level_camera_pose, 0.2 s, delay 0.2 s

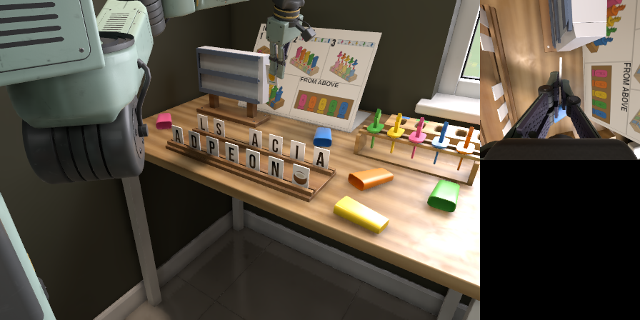R 102 239 952, -6 96 28, 66 -17 73, 2. Camera 426, -1 48 88, 100 2 0
R526560488494596528566483573002

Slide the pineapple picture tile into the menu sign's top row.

R526558492479597515558500581000
